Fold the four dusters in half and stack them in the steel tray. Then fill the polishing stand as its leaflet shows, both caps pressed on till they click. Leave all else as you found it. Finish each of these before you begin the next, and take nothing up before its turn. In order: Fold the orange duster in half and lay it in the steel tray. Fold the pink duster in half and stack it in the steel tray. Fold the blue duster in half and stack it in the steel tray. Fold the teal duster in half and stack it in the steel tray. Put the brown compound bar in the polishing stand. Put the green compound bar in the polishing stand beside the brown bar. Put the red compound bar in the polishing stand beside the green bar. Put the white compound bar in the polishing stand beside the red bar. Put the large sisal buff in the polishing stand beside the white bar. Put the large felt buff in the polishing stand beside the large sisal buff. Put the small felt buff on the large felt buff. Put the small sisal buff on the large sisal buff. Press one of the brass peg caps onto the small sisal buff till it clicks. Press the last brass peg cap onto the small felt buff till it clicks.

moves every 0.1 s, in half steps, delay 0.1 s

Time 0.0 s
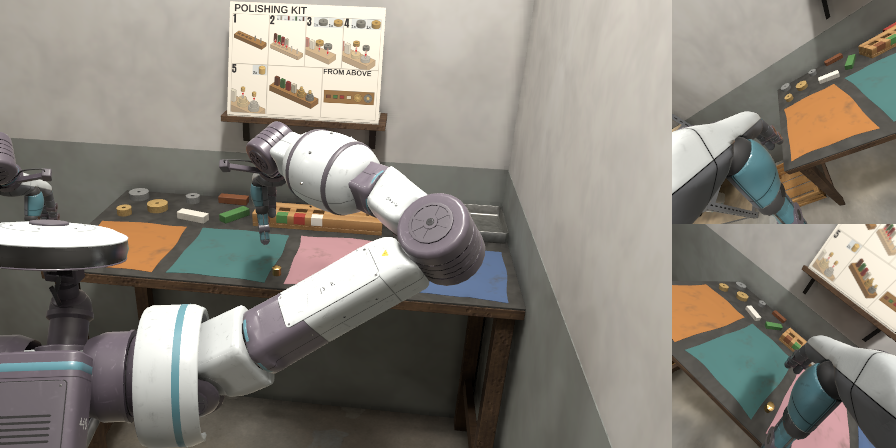C525 R465656584500600500490500599119t521486652i530630654m506630655e547608473 L339661575500600500510500400119t521514652i530370654m506370654e238646513

hold
R491500504t500503501i500497501m500496500 L500500504t500497501i500503501m500504500
R479500510t500507501i500493501m500493500 L500500513t500493501i500507501m500507500
R461500518500502500500t500510501i500490501m500490500 L500500527500502500500t500490501i500510501m500510500
R445502528500504500500t500511500i500490500m500489500 L500500538500504500500t500489500i500510500m500511500
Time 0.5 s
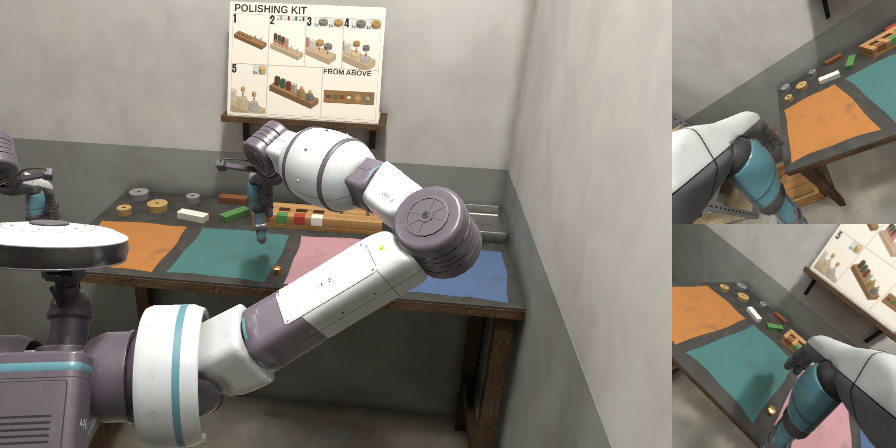C525 R462656585500600500490500600113t521491653i530624655m506625654e546606475 L339661577500600500509500400113t522509653i530376655m506375654e238646514

R431502534500506500500t500510500i500490500m500489500 L500502545500506500500t500490500i500510500m500511500
R423502537500506500500t500510500i500490500m500489500 L499504551t500490500i500510500m500511500
R420504538502504501500t500511500i500489500m500489500 L499502554500504500500t500489500i500511500m500511500e511502519
R422506539501504503500t500511500i500490500m500489500e444460566 L502502553500506500500t500488500i500510500m500511500e510502516
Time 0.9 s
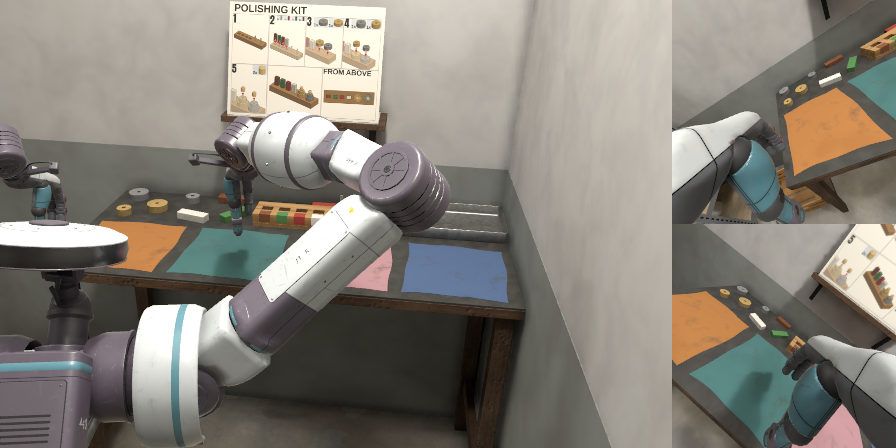C525 R447656593501600500494500600086t521504653i530611655m506611654e533591484 L339661587500600499506499400086t522496653i530389655m506389654e240648518

R425504536501506503500t500506500i500496500m500494500e462488579 L503502551503506499500t500494500i500504500m500506500e510506516
R430506536502506501500t500510500i500495500m500497500e470504584 L503504551503506499500t500490500i500505500m500503500e510508516
R433506535502506501500t500499500i500499500m500499500e472510585 L502506548t500501500i500501500m500501500
R435506534t500502500i500496500m500496500e473514583 L500506545502504501500t500498500i500504500m500504500
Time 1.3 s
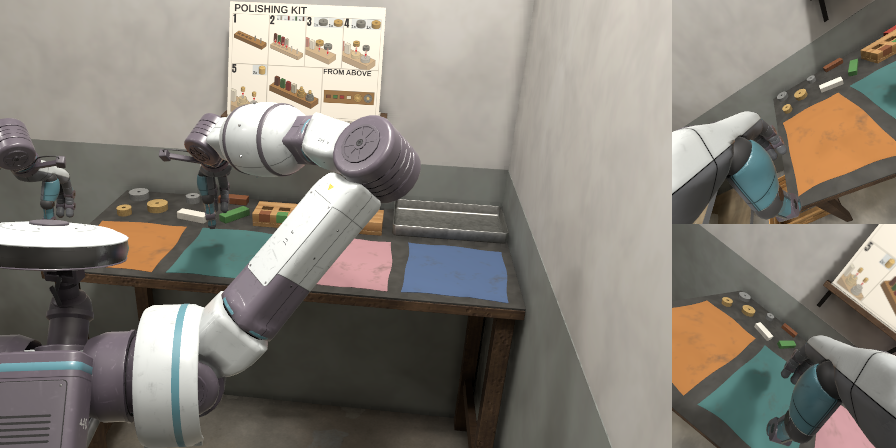C525 R431657601501600500498500600068t521515653i530603655m506603655e522585500 L339662598500600499502499400067t522485653i530397655m506397654e243648522

R436508532501504503500t500504500i500497500m500498500e472516580 L500506543502506501500t500494500i500504500m500503500
R440510530499506502500t501521498i500487499m500494499e471520579 L503506542501506498500t501477498i500514499m500507499
R444510530500506500500t500501500i500499500m500498500e471526578 L501506541501506498500t500499500i500501500m500501500
R446510531502504501500t500496500m500499500e474532577 L501508541502506501500
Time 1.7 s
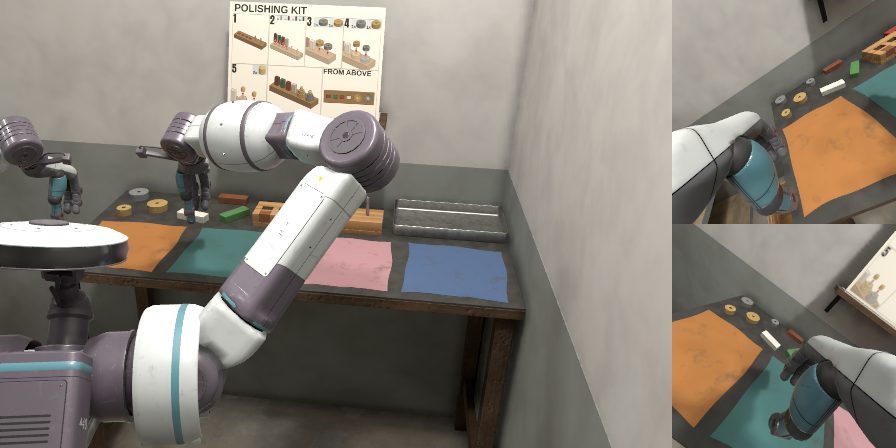C525 R418659608500600499502501600051t522525653i530595655m506599654e515588518 L340663607500600499498499400048t522473653i530406655m506402654e245649526

R448512527502504501500e472530571 L503508538502506501500
R451514525500506500500i500502500e468524562 L502508535
R453514525500506500500e466522557 L501508534501504498500
R456514525500506500500e470524554 L501510534500506500500
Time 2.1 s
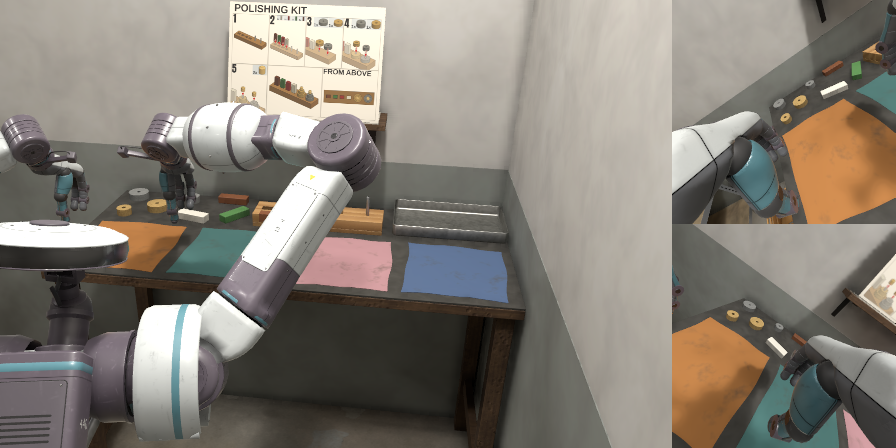C525 R407661614501600500506500600062t521517653i530599655m506599654e509594533 L340665615500600500494500400062t522483653i530401655m506401654e247651529

R460514525e472526551 L503510533500506500500
R463516524501504503500e474530550 L504512531500506500500
R466520523502504501500e474526543 L503516529
R468526519500504500500e473524540 L501520528503502499500
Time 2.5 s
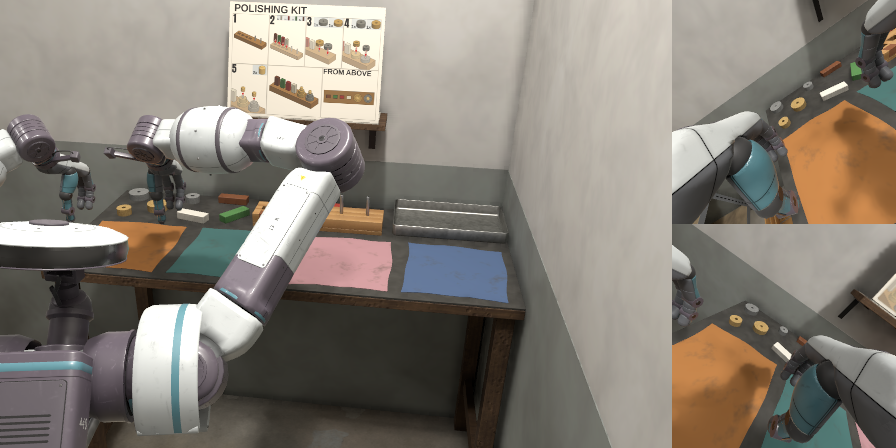C525 R398665619500600500510500600062t521517653i530599655m506599654e502600545 L341667623500600499490499401062t522483653i530401655m506401654e250652532

R470538518e480538544 L502530526
R473552518e483540543 L502544523
R480562517e483532534 L502556521
R484562514e487530529 L502554519
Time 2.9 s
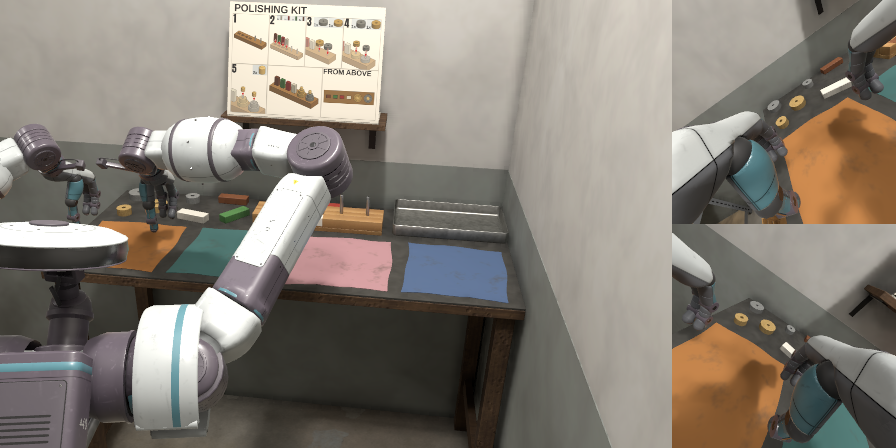C525 R392674623500600500511500599062t521517653i530599655m506599654e497607554 L341675628500600500489500401062t522483653i530401655m506401654e251655534

R486550509e493534528 L503544513500500500500
R490538506e497532523 L503530508
R495522504e500522513 L500518504
hold
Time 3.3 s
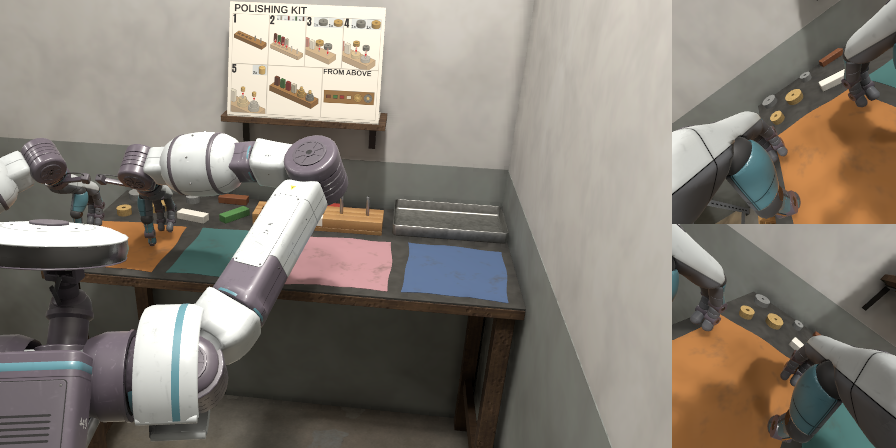C525 R390684625500600500511500599062t521517653i530599655m506599654e495613560 L342684631500600500489500401062t522483653i530401655m506401654e251659535

hold
hold
R500502500 L502502501
R502510501 L504508502
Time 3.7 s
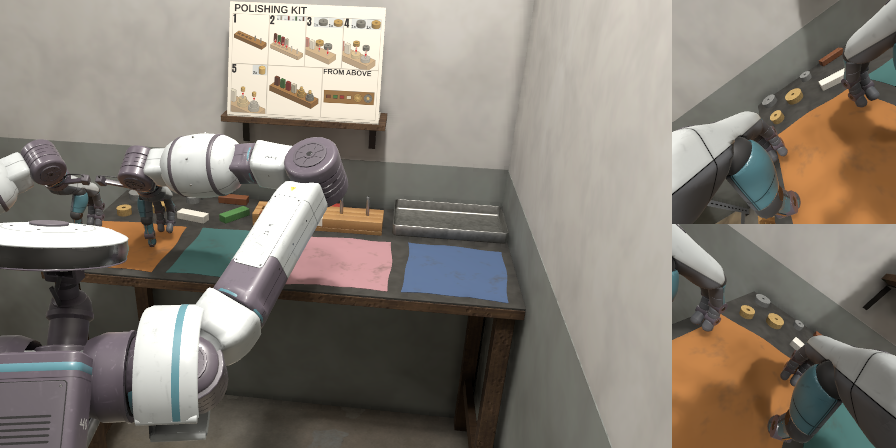C525 R389684625500600500511500599062t521517653i530599655m506599654e495614560 L342684631500600500489500401062t522483653i530401655m506401654e251660535

R504516502 L505516503
R505518503 L508518502
R505516503 L508516502
R504510502 L505510503
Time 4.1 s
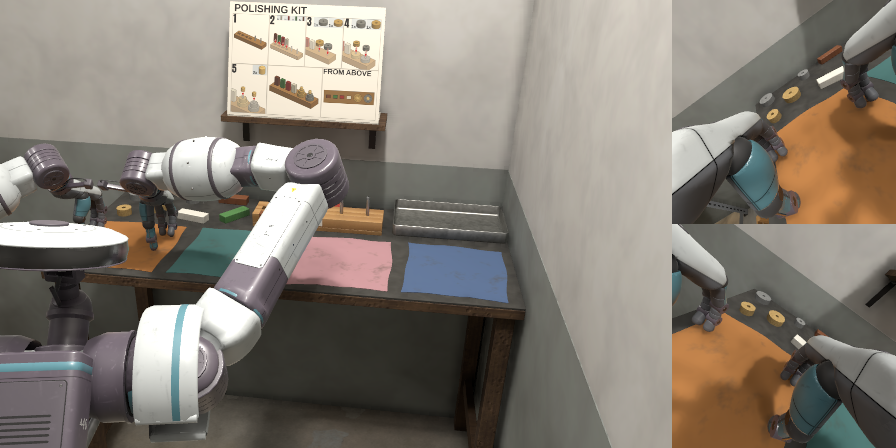C525 R390688626500600500511500599062t521517653i530599655m506599654e496616561 L343687631500600500489500401062t522483653i530401655m506401654e251661536

R500504500502500501500
R500500500
hold
hold
hold
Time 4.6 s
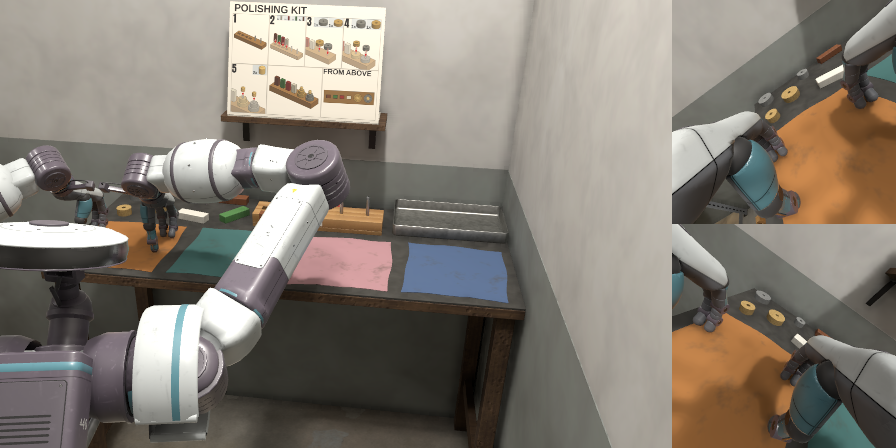C525 R390688626500600501511499599062t521517653i530599655m506599654e496616561 L343688631500600500489500401062t522483653i530401655m506401654e251662536

R500502500 L498502499
R500504500 L498504499
R500506500 L500506500
R500508500 L502508501
R500508500 L500508500
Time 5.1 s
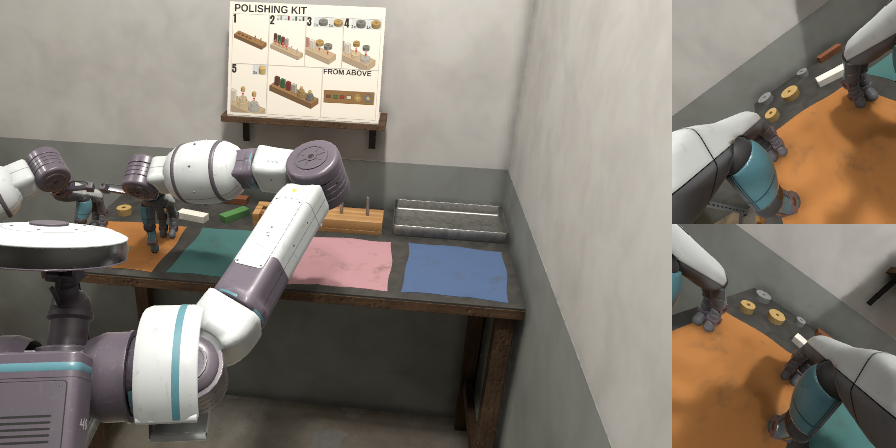C525 R390689626500600501511499599062t521517653i530599655m506599654e496616561 L343689631500600500489500401062t522483653i530401655m506401654e251662536

R500506500 L500508500
R500508500
hold
hold
L500510500
Lt499501500
L500508500
R500510500 Li501501499m500501500
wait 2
Rt500502501i500498500m500499501 Lt500499500i500501500m500502500
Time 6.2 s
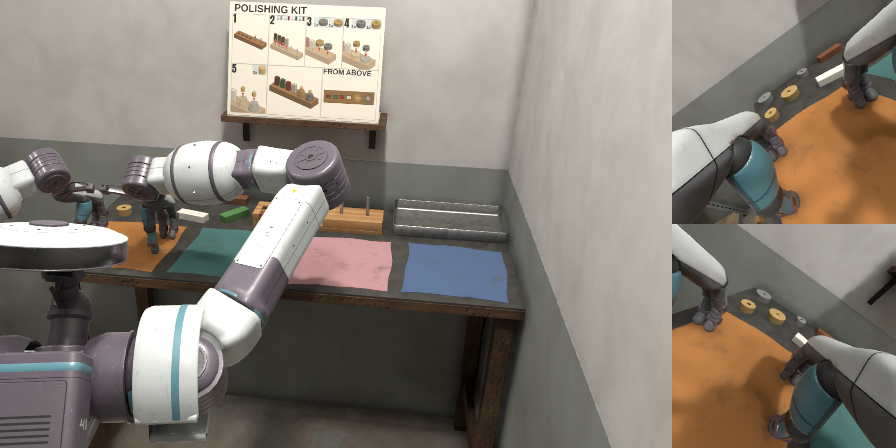C525 R390690626500600501511499599062t522517653i530599655m506600654e496617561 L343689631500600500489500401061t521482653i531402654m506400654e251663536

R500508500t500505500i500495499m500495500 Lt500496500i499505501m500505500
Ri500495500
Rt500505500i500495500 Lt500495500i500504500
Rt499500500i500496500m500495500 Li500505500m500505500
Ri500495500m500495500 Lt500496500i500506500m500505500
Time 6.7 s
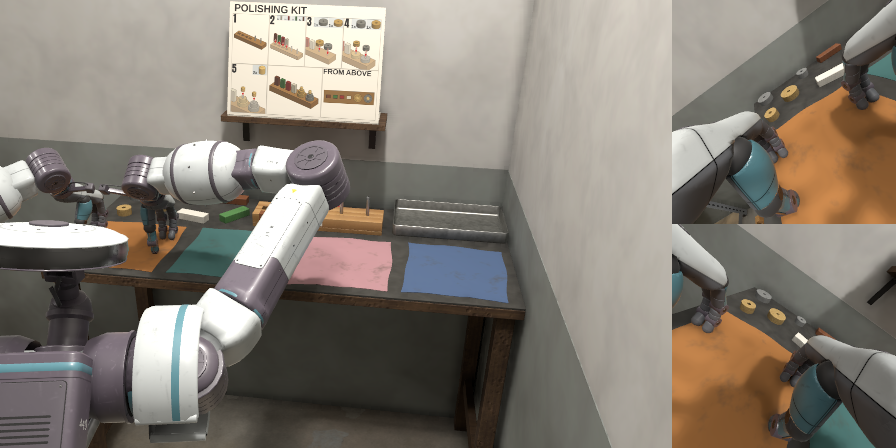C525 R390690626500600501511499599057t522518653i530594655m506596654e496616561 L343689631500600500489500401056t521481653i530405655m506404654e251663536

Ri500495500m500495500 L499510502t500496500
Ri500495500m500495500 Lt500496500i500506500m500505500
Ri500495500m500495500 L500508500t500495500i500503500m500505500
Ri500495500m500495500 Li500502499m500505500
